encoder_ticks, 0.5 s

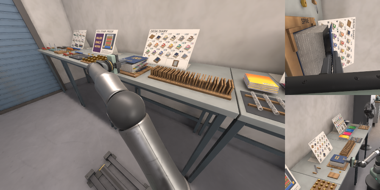R joints -45 31 -22 66 99 -68 6, 698 156 84, 73 -69 0, 0 0 100, 2. Torso joints 75. Base. Head -9 34. Camera 20 137 255, 82 -12 -56, -15 -99 0
1538,2405,1800,2798,3177,1269,2112,2,75,0,0,2048,1950,2435

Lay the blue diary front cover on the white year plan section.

1538,2403,1802,2794,3178,1267,2106,12,75,0,0,2048,1950,2436
